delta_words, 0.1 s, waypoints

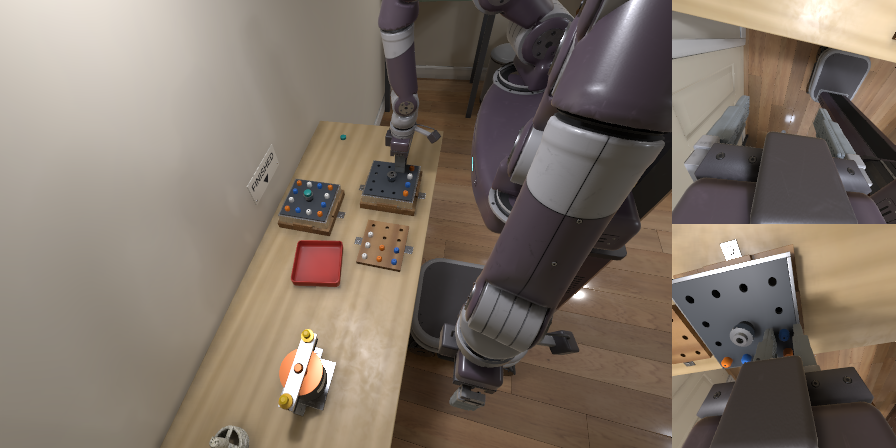R 109 727 738, -1 100 0, 30 0 95, 27. L 128 556 122, 0 100 -1, 28 1 96, 94. Base. Camera 800, -10 80 59, 99 12 0

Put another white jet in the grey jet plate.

R up 12 tipnear 1 tipright 1 L right 0 tipaway 1 B500500500
